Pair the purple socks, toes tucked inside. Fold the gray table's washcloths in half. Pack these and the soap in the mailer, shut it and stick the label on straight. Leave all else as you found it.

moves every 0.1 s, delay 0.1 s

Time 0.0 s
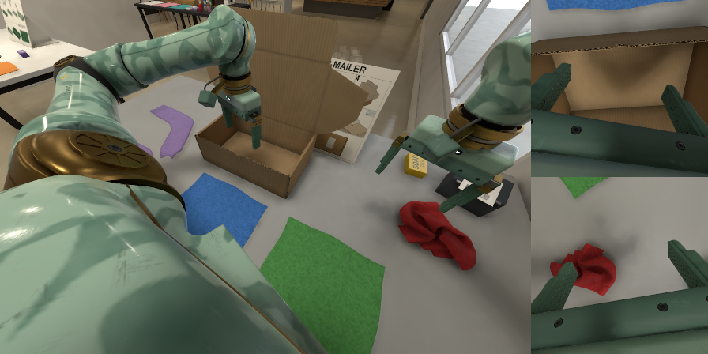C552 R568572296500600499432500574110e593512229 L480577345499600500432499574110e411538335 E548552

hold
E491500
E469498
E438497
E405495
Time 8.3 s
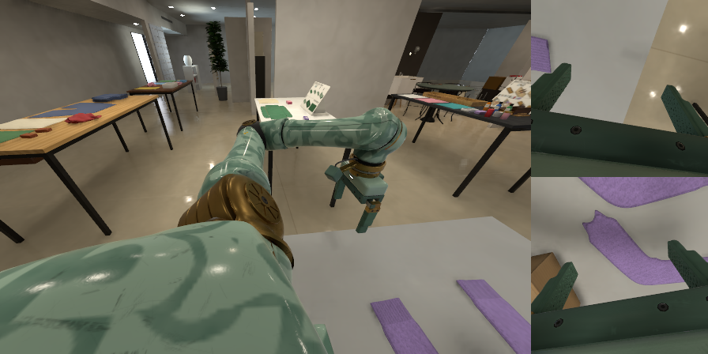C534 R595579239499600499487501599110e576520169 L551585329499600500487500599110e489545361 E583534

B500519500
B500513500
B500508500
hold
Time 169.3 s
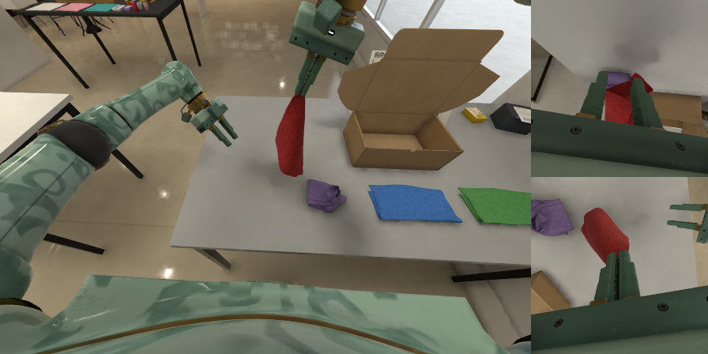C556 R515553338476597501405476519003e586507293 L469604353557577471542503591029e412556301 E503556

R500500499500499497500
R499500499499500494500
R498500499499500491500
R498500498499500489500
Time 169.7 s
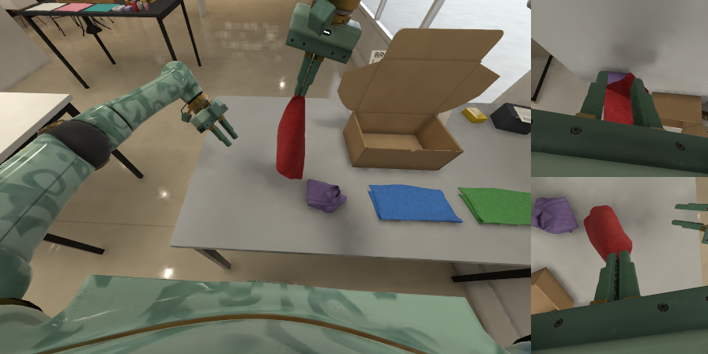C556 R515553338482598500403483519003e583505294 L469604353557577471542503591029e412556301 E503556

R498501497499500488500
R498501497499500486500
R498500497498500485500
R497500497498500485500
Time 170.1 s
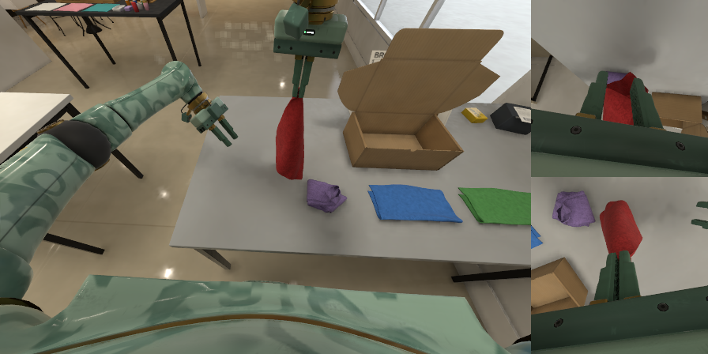C556 R514554337502600498402502519003e573500294 L469604353557577471542503591029e412556301 E503556

R497500497498500485500
R498500497498500486500
R498500498499499487500
R499500498499499488500
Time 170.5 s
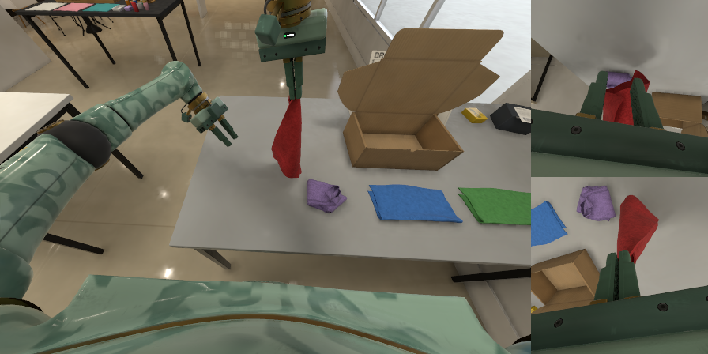C556 R514554336523597495405524518003e559496294 L469604353557577471542503591029e412556301 E503556

R499500498499500490500
R499500498499500493500
R499500499499500495500
R500499499
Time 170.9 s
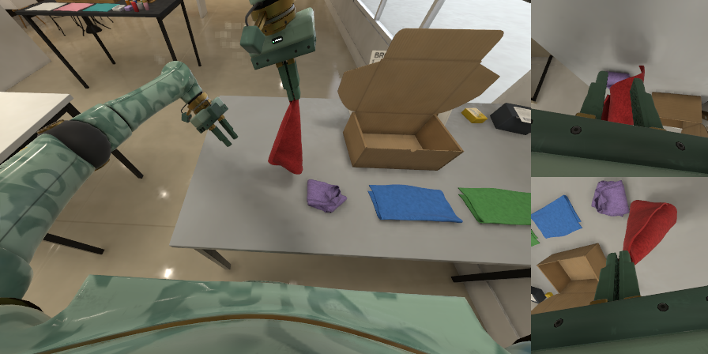C556 R513554336536593494408536517003e550495293 L469604353557577471542503591029e412556301 E503556

hold
hold
hold
hold
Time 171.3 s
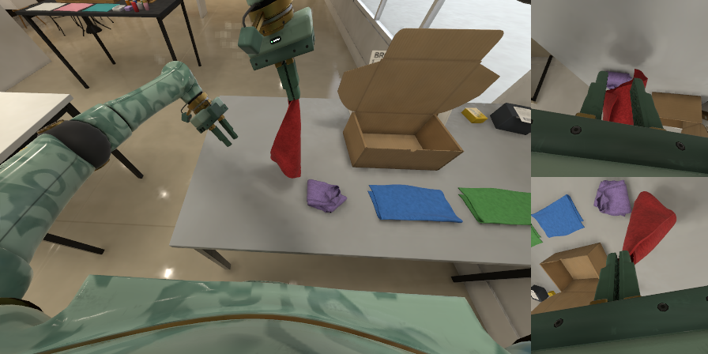C556 R513554336537593493409537517003e548495293 L469604353557577471542503591029e412556301 E503556

hold
hold
hold
hold
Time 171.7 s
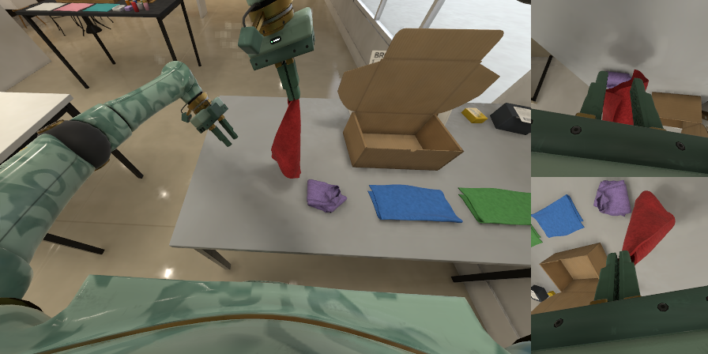C556 R513554336537593493409537517003e548495293 L469604353557577471542503591029e412556301 E503556

hold
hold
hold
hold
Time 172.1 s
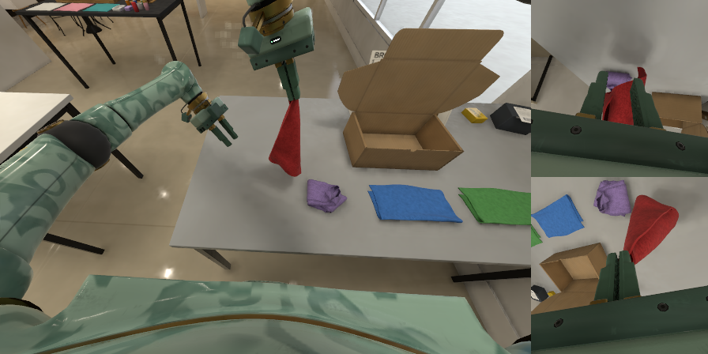C556 R513554336537593493409537517003e548495293 L469604353557577471542503591029e412556301 E503556

hold
hold
hold
hold
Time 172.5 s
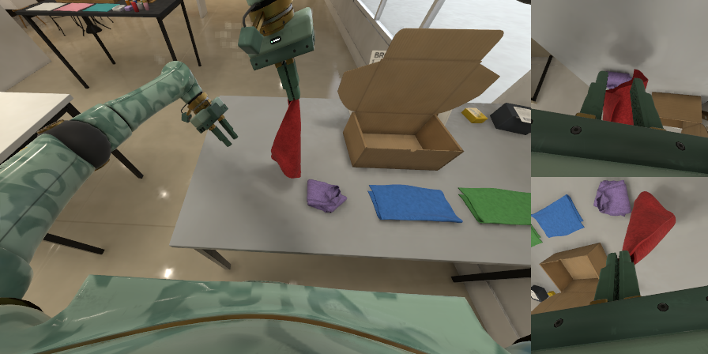C556 R513554336537593493409537517003e548495293 L469604353557577471542503591029e412556301 E503556

hold
hold
hold
hold
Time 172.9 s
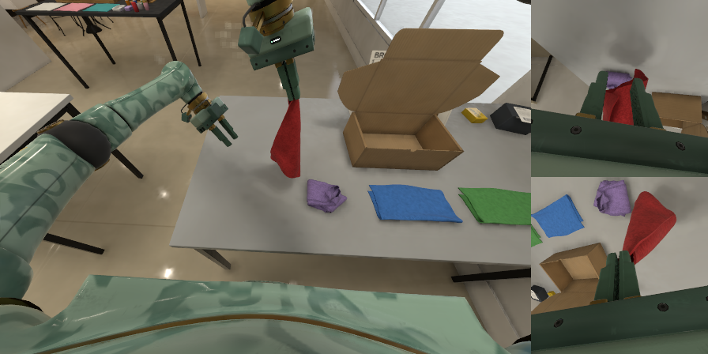C556 R513554336537593493409537517003e548495293 L469604353557577471542503591029e412556301 E503556

hold
hold
hold
hold
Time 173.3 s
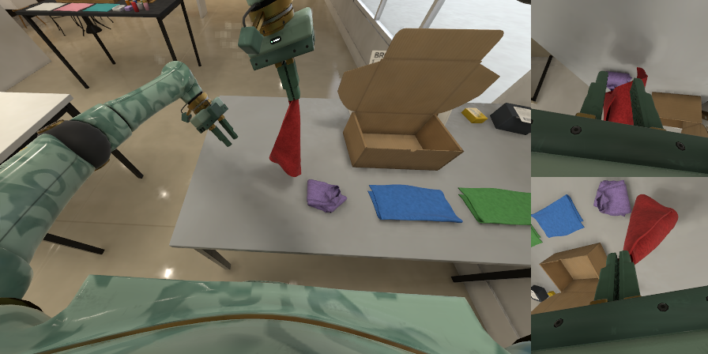C556 R513554336537593493409537517003e548495293 L469604353557577471542503591029e412556301 E503556

hold
hold
hold
hold
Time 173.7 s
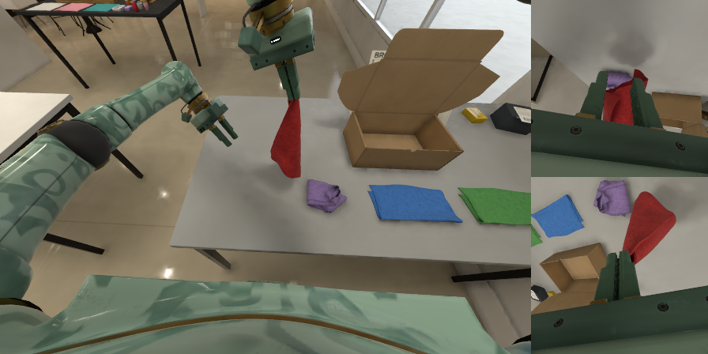C556 R513554336537593493409537517003e548495293 L469604353557577471542503591029e412556301 E503556

hold
hold
hold
hold
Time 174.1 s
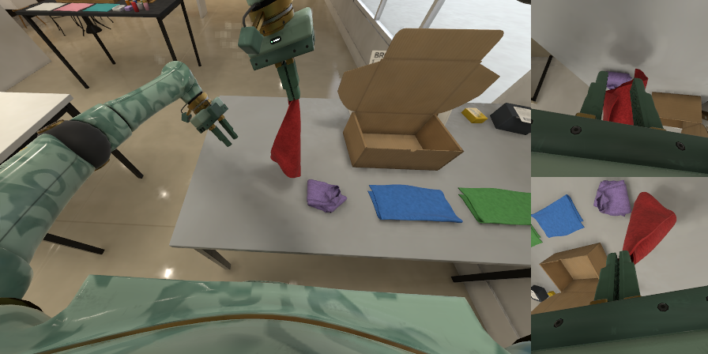C556 R513554336537593493409537517003e548495293 L469604353557577471542503591029e412556301 E503556

hold
hold
hold
hold
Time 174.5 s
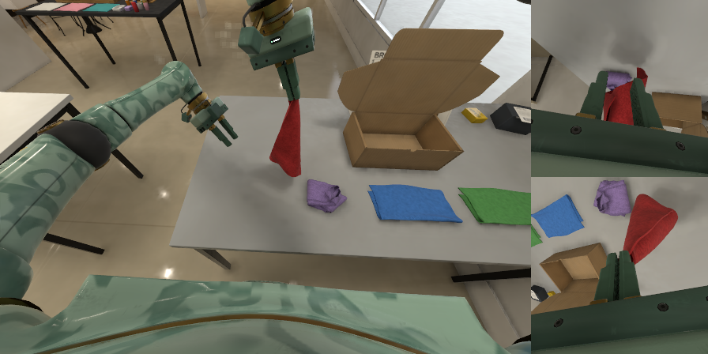C556 R513554336537593493409537517003e548495293 L469604353557577471542503591029e412556301 E503556

hold
hold
hold
hold
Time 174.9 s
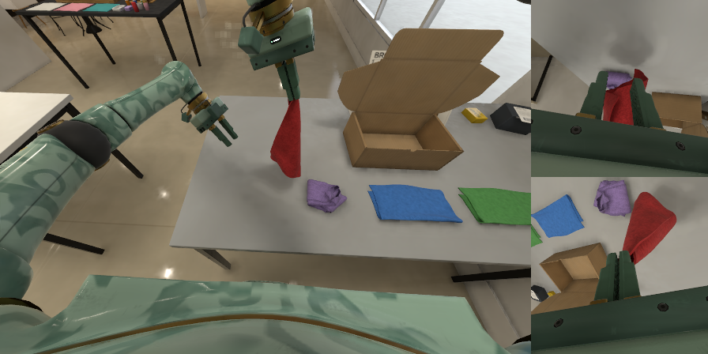C556 R513554336537593493409537517003e548495293 L469604353557577471542503591029e412556301 E503556

hold
hold
hold
hold
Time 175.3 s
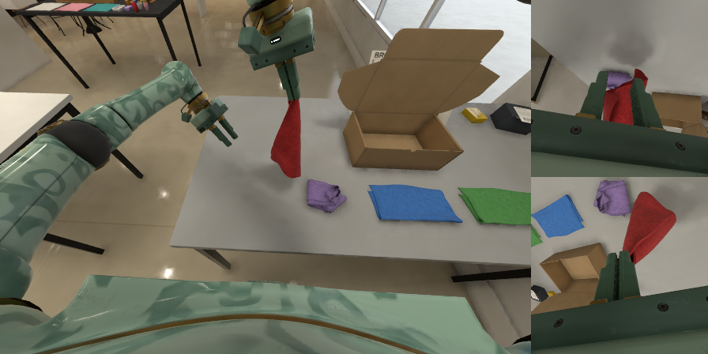C556 R513554336537593493409537517003e548495293 L469604353557577471542503591029e412556301 E503556

hold
hold
hold
hold
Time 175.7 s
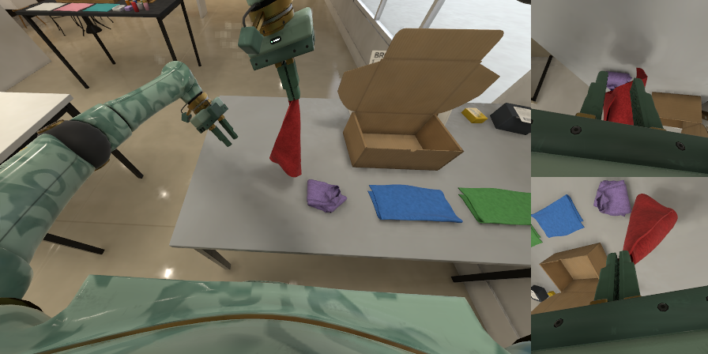C556 R513554336537593493409537517003e548495293 L469604353557577471542503591029e412556301 E503556

hold
hold
hold
hold
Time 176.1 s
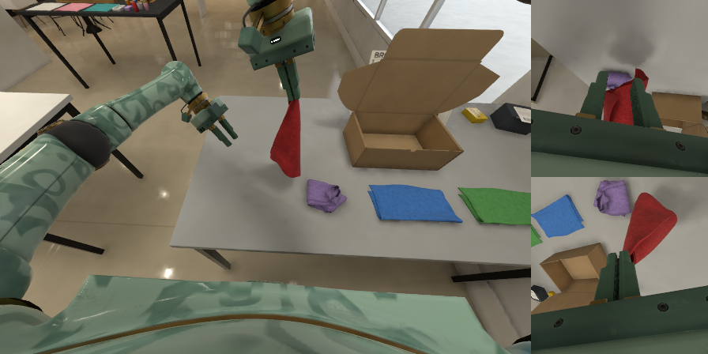C556 R513554336537593493409537517003e548495293 L469604353557577471542503591029e412556301 E503556

hold
hold
hold
hold
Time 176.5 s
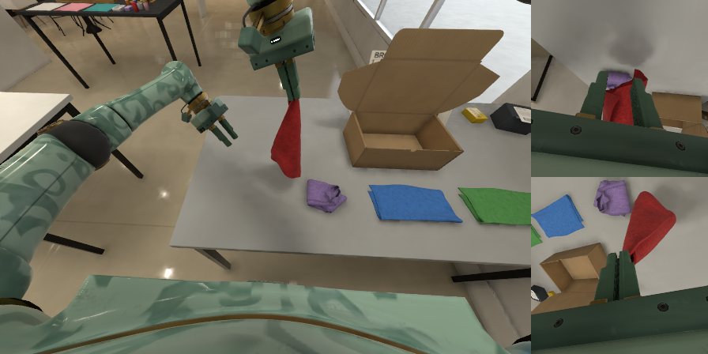C556 R513554336537593493409537517003e548495293 L469604353557577471542503591029e412556301 E503556

hold
hold
hold
hold
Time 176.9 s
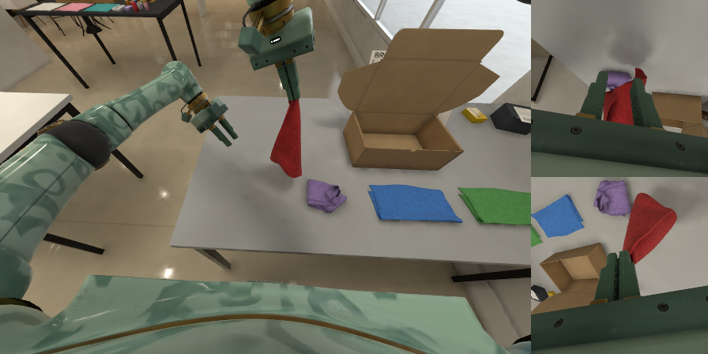C556 R513554336537593493409537517003e548495293 L469604353557577471542503591029e412556301 E503556

R500500498 L500499498 B501500500
R500500496 L499499496 B503500500
R500499494 L499500494 B506500500
R500499492 L500500492 B508500500
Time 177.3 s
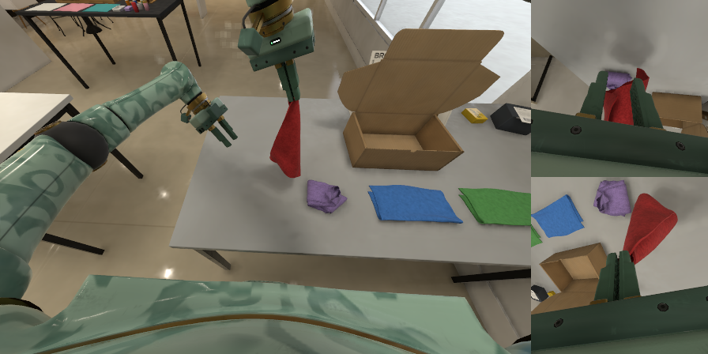C556 R513554335537593494409537517003e549495293 L468604352557577471542503591029e411556301 E503556

R499500490 L500499490 B510500500
R499500487 L499499488 B512500500
R499499486 L499499486e485499494 B514500500
R500499485 L499500485 B514500500
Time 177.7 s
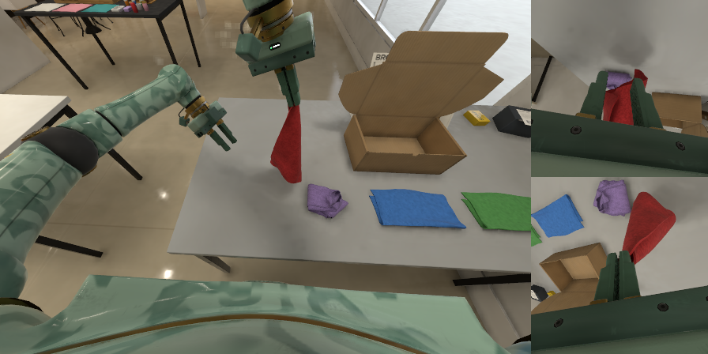C556 R513554330537593494409537517003e551494292 L468604347557577471542503591029e406557298 E503556

R500500485 L499500486 B514500500
R499499485 L499499485 B515500500
R499499486 L499499486 B514500500
R500500487 L499500488 B513500500
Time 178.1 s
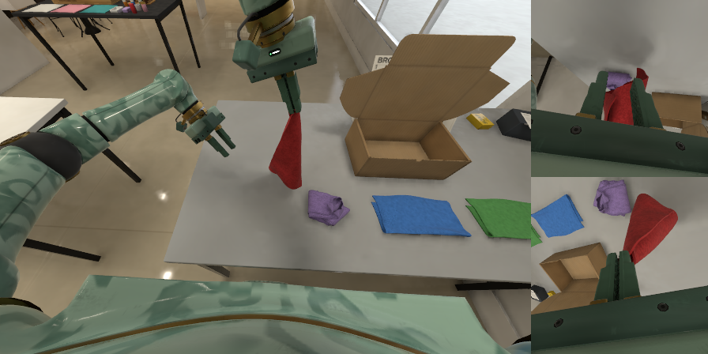C556 R512554324537593494409537517003e554492291 L468604341557577471542503591029e400557295 E503556

R500499488 L500499488 B512500500
R500499490 L500499490 B510500500
R500499492 L500499492 B507500500
R499499495 L500499495 B505500500
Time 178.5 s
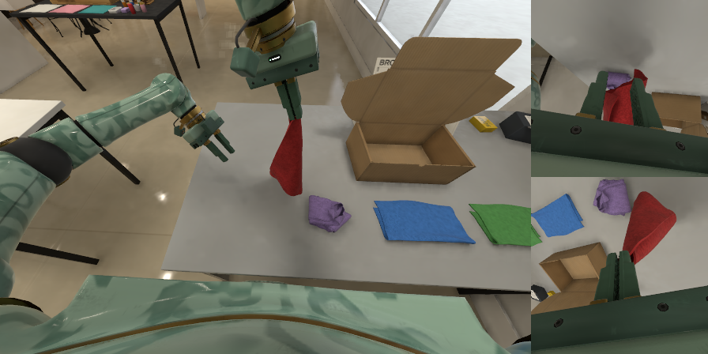C556 R512554319537593493409537517003e556491290 L468604336557577471542503591029e396558292 E503556

R499499497 L500499497
R500500498
hold
hold
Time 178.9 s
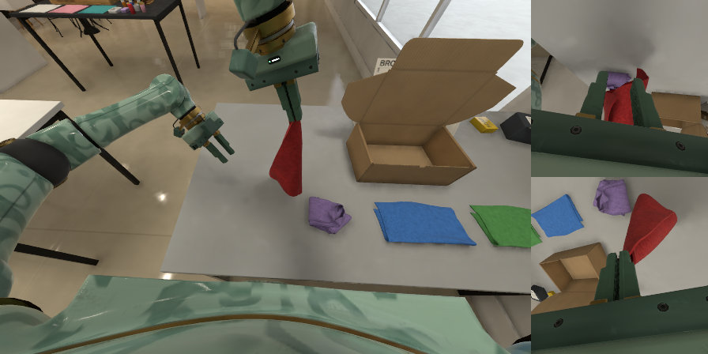C556 R512554318537593493409537517003e556491291 L468604335557577471542503591029e395558292 E503556

hold
hold
L507500498500503499500
L516500496499506498503
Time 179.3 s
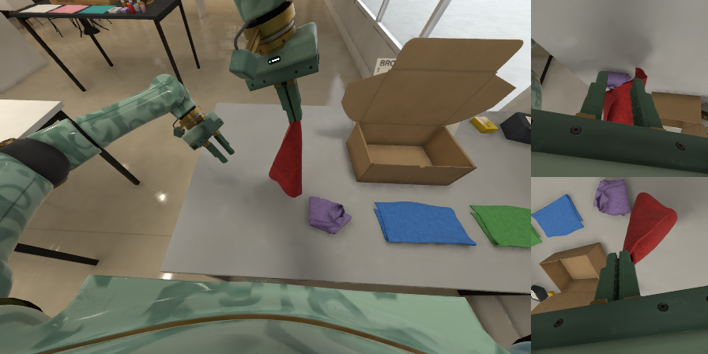C556 R512554318537593493409537517003e556491291 L468604335557577471543503590029e395558292 E503556

L522501495498508497500
L524501495498509496500
L526501494499510496500
L527501494499511496503
